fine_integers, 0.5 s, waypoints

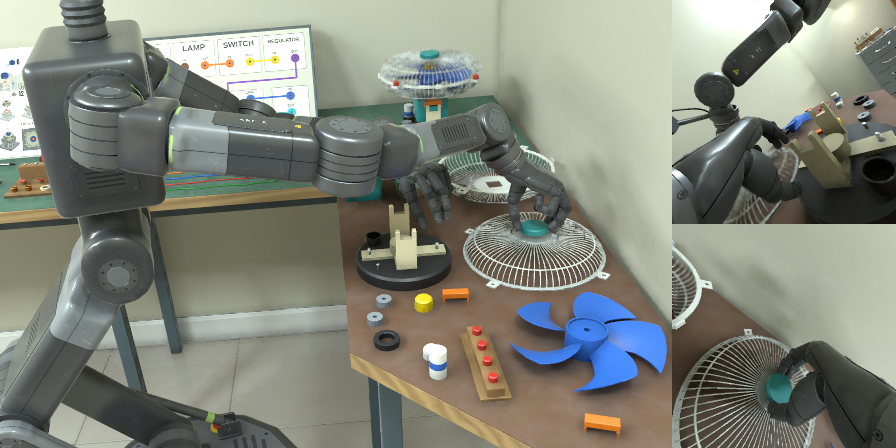R 707 -183 63, 0 -2 -100, 97 -23 1, 42, tips 15 15 124, 24 71 125, 6 71 125, -10 43 56, -22 41 51. L 534 -110 71, 11 -61 -79, -15 77 -62, 58, tips 15 -10 125, 24 -84 126, 6 -83 126, -10 -40 66, -21 -39 60. Camera 110 -1194 688, 19 86 -47, 96 -26 -7
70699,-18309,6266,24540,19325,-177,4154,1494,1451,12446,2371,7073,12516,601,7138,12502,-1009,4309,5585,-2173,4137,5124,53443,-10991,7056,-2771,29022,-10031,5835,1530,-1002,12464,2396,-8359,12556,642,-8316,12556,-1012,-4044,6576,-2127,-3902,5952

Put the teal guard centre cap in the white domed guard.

70759,-18309,5490,24532,19291,-186,2650,1578,2712,12224,2299,6480,12390,594,6586,12367,-1022,4340,5559,-2133,4135,5128,53465,-10960,7043,-2762,29012,-10007,5866,1495,-925,12464,2393,-8305,12558,639,-8328,12557,-1015,-4040,6512,-2096,-3895,5957
